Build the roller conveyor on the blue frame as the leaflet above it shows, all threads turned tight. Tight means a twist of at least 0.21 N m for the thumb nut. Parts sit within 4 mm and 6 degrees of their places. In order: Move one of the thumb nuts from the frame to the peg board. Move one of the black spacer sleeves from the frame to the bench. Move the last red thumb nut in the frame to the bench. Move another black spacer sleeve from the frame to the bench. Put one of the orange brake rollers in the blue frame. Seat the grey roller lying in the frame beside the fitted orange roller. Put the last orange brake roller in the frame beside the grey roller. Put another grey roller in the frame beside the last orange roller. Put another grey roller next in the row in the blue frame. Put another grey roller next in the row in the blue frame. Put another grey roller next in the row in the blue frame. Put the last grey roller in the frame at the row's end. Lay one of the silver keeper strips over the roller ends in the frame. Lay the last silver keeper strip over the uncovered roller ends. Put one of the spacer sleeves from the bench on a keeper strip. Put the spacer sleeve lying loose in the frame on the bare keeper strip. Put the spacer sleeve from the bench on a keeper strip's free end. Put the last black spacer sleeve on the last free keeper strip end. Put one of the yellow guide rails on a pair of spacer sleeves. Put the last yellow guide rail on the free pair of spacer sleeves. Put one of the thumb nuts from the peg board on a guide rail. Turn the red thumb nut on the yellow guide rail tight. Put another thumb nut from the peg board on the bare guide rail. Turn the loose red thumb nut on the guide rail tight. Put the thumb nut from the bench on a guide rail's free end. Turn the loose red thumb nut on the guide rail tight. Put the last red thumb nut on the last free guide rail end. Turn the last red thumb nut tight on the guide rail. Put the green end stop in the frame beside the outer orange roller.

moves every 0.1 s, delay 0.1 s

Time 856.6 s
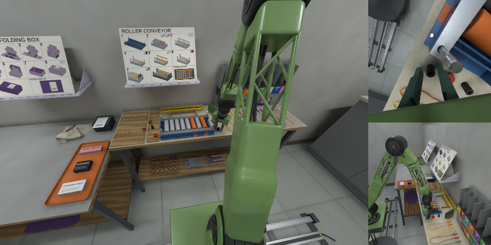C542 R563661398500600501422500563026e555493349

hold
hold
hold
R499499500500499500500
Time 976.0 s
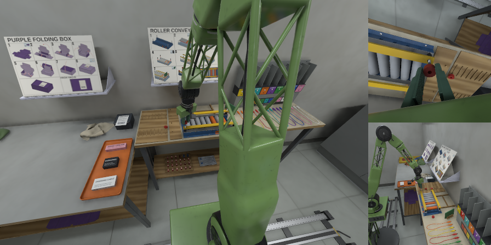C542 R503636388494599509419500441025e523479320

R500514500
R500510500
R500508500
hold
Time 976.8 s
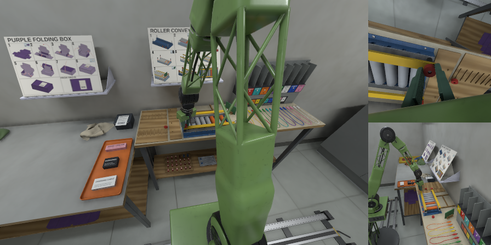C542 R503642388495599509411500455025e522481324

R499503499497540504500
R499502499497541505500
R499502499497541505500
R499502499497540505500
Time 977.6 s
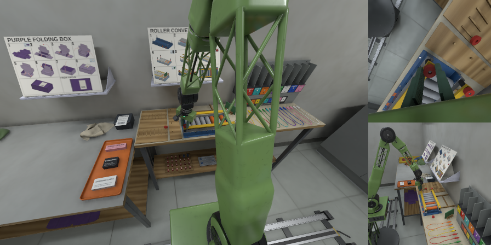C542 R502642388496600508426491567025e521481324

R499502499498540505500
R499502499498540505500
R499502499498541505500
R499502499498541505500
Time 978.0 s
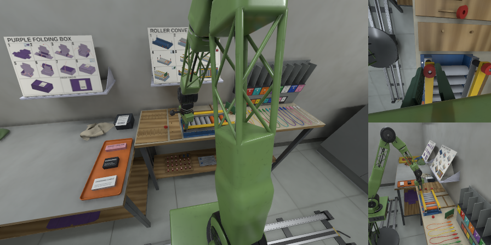C542 R502642388495600508477491597025e522481324

R499502499498540504500
R500502499498540504500
R499502499498541504500
R499502499498541504500
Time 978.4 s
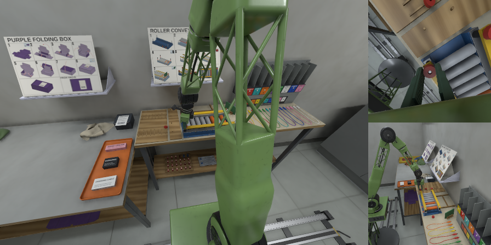C542 R502642389494599509536494593025e522481324

R499502499497541504500
R499502499497541504500
R499502499497541504500
R499502499497531503500
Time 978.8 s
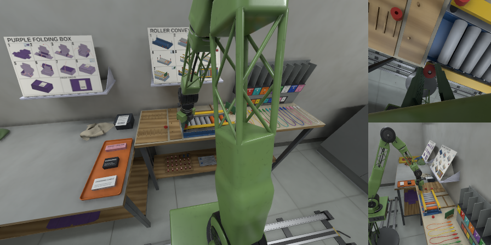C542 R502642389495599510583499556025e522481324

R499501499498515503500
hold
hold
R498501498500483500510
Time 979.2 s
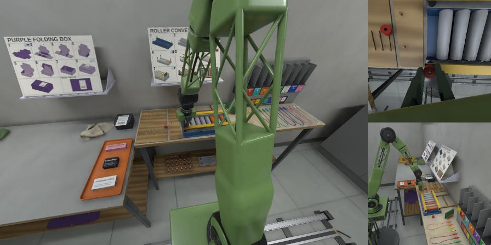C542 R502642389495599510593501538025e522481324

R499501498501467498509
R499501499501460497500
R500499500502460497500
R500499500502460497500
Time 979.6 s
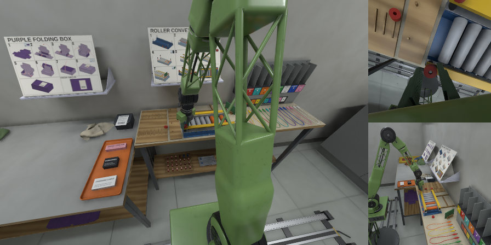C542 R502643389495599509565497576034e522481325

R501499499502460497500
R500500500502460497500
R500499500503460497500
R500500500503460497500
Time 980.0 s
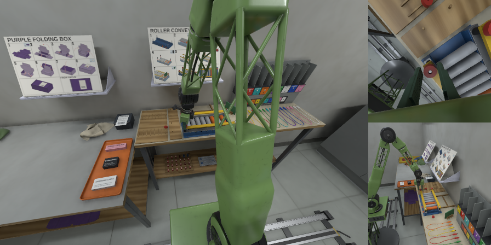C542 R502642388494599509511492599034e522481324

R500500500502460496500
R500500500502460496500
R500500500503460497500
R500500500503460497500
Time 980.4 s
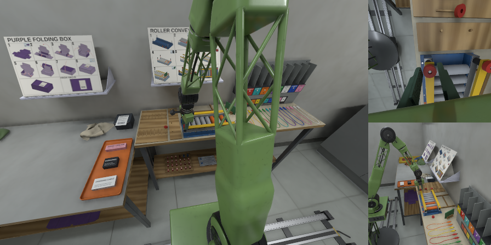C542 R502642388494599509452490587034e522481324

R500500500502460496500
R500500500502460496500
R500500500502460497500
R500500500502460497500
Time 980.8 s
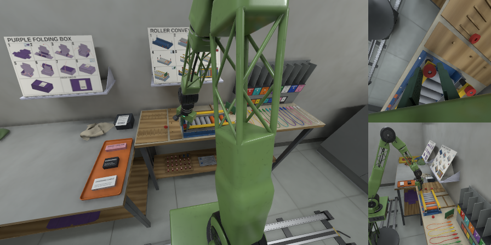C542 R502642388494599509411491544034e522481324

R500500500503460497500
R500500500503460497500
R500500500503460496500
R500501500502460496500
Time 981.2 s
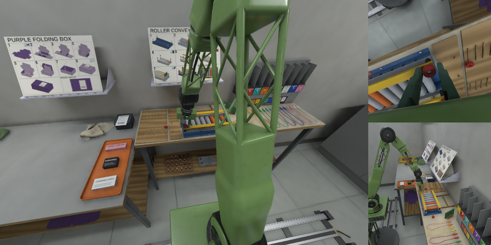C542 R502642388494599509401495486034e522481324

R500500500502460496500
R500500501502460497500
R500500500503460497500
R500500500503460497500
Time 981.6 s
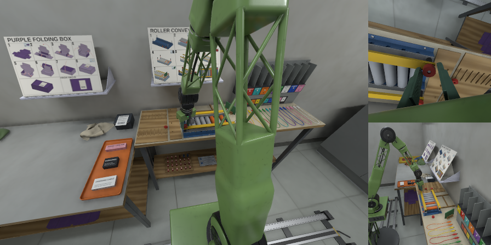C542 R502642389494599508427501432034e522481325

R500500499502460496500
R500500500502460496500
R500500500503460497500
R500500500503460497500
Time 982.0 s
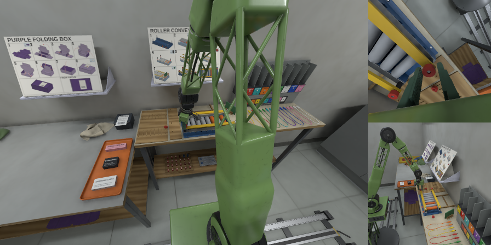C542 R502642388494599509478507403034e522481324

R500500500502460496500
R500500500502460496500
R500500500503460497500
R500500500503460497500
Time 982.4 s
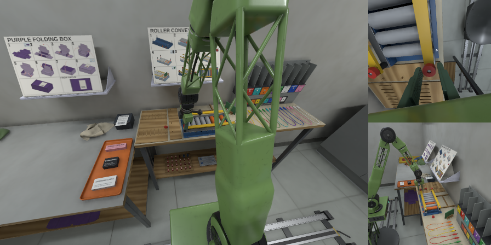C542 R502642388494599509538510408034e522481324

R500500500502460496500
R500500500502460496500
R500500500502460497500
R500500500503460497500
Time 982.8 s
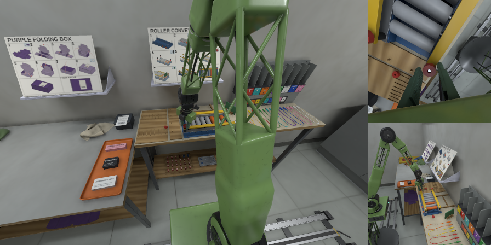C542 R502642388495599508584509446034e522481324

R500500500503460497500
R500500500502463497500
R500500500501477498500
hold
